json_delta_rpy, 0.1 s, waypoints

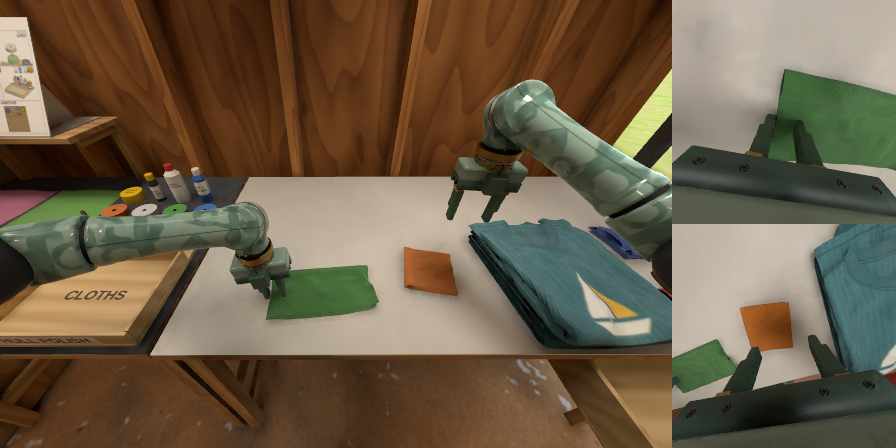R 587 -288 996, 0 0 -100, -9 -100 0, 66. L 501 143 834, 2 -10 -99, 9 -99 11, 28. Base. Head 0 40. Camera 178 1 1312, 77 0 -64, 0 -100 0

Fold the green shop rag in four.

{"right": {"position": {"x": 1.7, "y": -1.0, "z": -1.5}, "rotation": {"roll": 0.1, "pitch": 0.1, "yaw": 0.2}}, "left": {"position": {"x": 1.4, "y": -9.4, "z": -7.6}, "rotation": {"roll": -2.5, "pitch": 0.1, "yaw": -0.5}, "grip": 0.17}, "base": {"forward": 0.1, "left": 0.0, "turn_left": 0.1}, "head": {"pan": 0.0, "tilt": 0.4}}
